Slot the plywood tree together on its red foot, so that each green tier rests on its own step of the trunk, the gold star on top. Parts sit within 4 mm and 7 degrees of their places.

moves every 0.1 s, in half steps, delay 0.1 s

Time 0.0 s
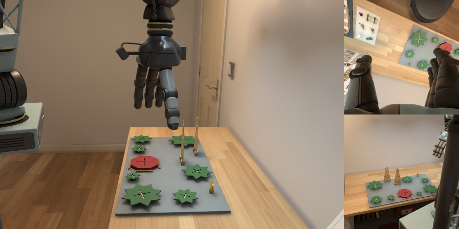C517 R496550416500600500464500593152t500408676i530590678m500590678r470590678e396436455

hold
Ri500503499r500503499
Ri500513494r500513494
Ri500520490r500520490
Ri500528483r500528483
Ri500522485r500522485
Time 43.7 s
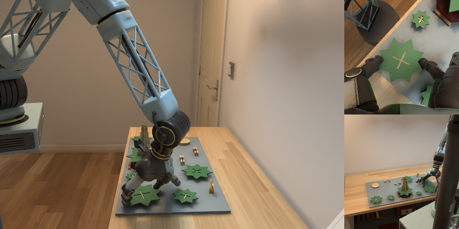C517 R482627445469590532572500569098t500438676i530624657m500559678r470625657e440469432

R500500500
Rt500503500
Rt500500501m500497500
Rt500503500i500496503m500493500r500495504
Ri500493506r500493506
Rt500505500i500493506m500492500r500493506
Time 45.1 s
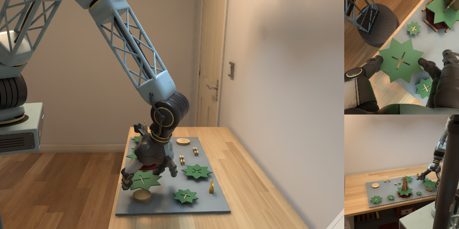C517 R482613448471590532575500566092t500439676i530608669m500554678r470608670e432459437

R496414562502510501500
R496422570502510501500
R497428577502510501500
R496436583502510501500
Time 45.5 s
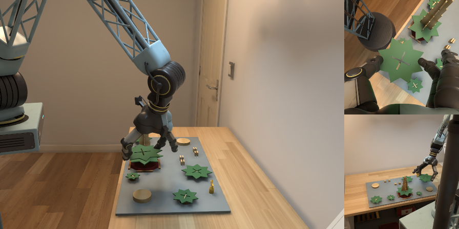C517 R482595461474590534580500560092t500439676i530606671m500554678r470608670e421448447

R494442587502512501500
R495448592502512501500
R494456594502510501500
R494466598502510501500
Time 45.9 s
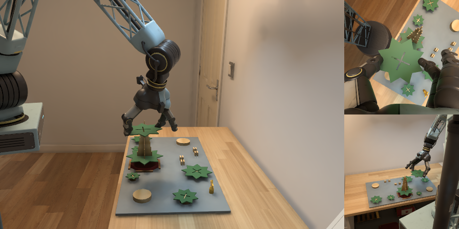C517 R481582479477590536585500553092t500439676i530606671m500554678r470608670e412441457

R495478599502510501500
R496504586500510500500
R497528565500508500500
R497536537
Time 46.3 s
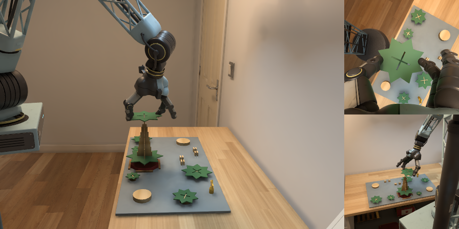C517 R480578499480590538588500547092t500439676i530606671m500554678r470608670e408439464

R498528515503502499500
R499516502
hold
hold
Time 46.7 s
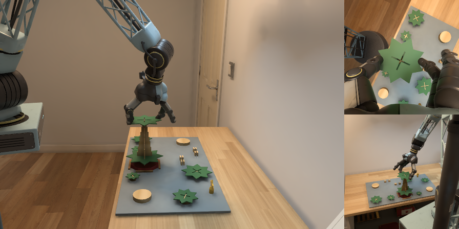C517 R479584504480590539589500545092t500439676i530606671m500554678r470608670e412440464

hold
hold
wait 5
R500502500499502502500
R500508500
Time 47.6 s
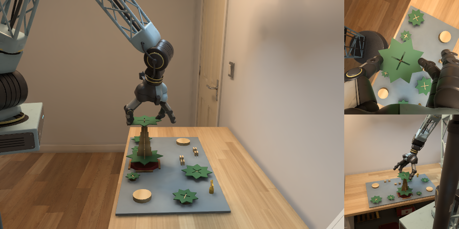C517 R479584504481590539589500545092t500439676i530606671m500554678r470608670e412440464

R500514500
R500520500
R500524500
R500534500
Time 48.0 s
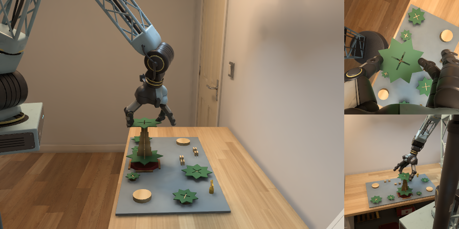C517 R479587504480590539590501544092t500439676i530606671m500554678r470608670e414441464

R500544500
R500558500e541524482
R500566500
R500572500
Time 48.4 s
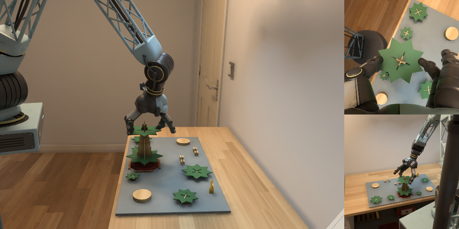C517 R479596504480590539590501544092t500439676i530606671m500554678r470608670e421445462

R500570500
R500564500
R498554499
R497538501
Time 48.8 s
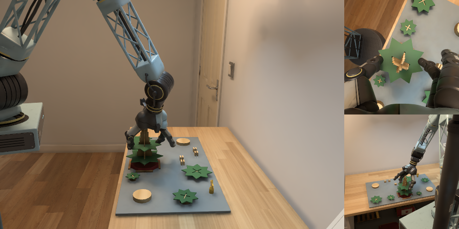C517 R480611504480590539590501544092t500439676i530606671m500554678r470608670e432453459

R499522502t500504500m500495500
R500510500t500501500m500498500
Rt500499500m500501500
hold
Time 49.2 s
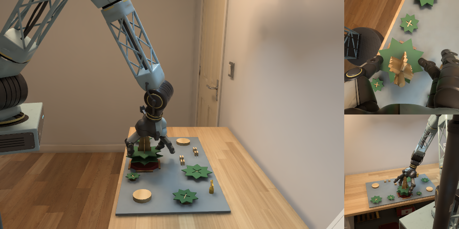C517 R479616504480590539590501544092t500439676i530606671m500554678r470608670e436456458

Rt500499500m500501500
Rt500498500m500501500
Rt500496500m500503500
Rt500493500i500506496m500509500r500506496
Rt500495500i500512492r500511492
Rt500498500i500514490r500513490
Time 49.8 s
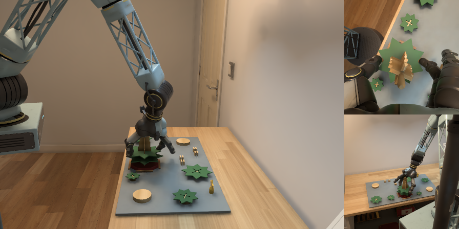C517 R479616504480590539590501544104t500434676i530609669m500561678r470610668e436456458

Ri500511491m500502500r500511492
Rt500501500i500506494r500507494
Ri500505496r500504496
hold
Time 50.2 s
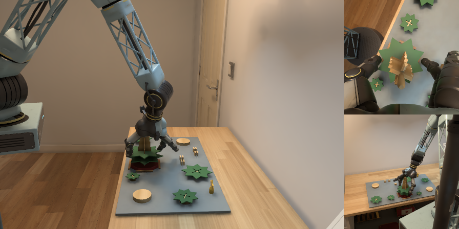C517 R479616504480590539590501544108t500434676i530619662m500564678r470623658e436456458

Ri500508493r500502499
Ri500505496
hold
hold
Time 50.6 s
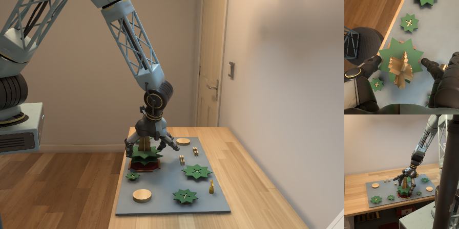C517 R479616504480590539590501544108t500434676i530625657m500564678r470625657e436456458

R500488500
R505474499
R532466489500490500500
R561466478500480500500t500502500m500498500
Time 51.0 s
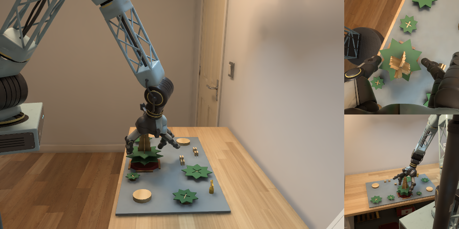C517 R482612503480590538589500546108t500434676i530625657m500564678r470625657e434454458

R589474471500472500500t500505500m500495500
R601482466500466500500m500495500
R606490465500464500500m500496500
R607496463500466500500t500500501m500499500
